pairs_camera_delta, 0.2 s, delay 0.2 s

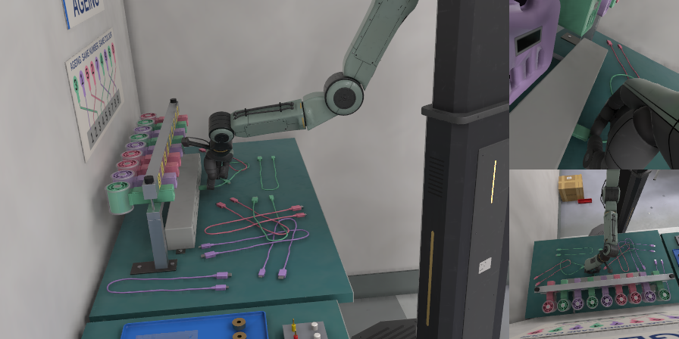R -136 59 1719, -12 94 32, 1 -32 95, 0, tips 22 46 128, 25 64 131, 8 53 79, -13 50 70. Base. Camera 713, -7 -92 -38

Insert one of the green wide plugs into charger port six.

position x=-1 y=+0 z=+0 grip=+4 thumb thumb_x=+1 thumb_y=-6 thumb_z=+0 index index_x=-1 index_y=+9 index_z=-1 middle middle_x=+0 middle_y=+0 middle_z=+8 ring ring_x=+0 ring_y=-2 ring_z=+9
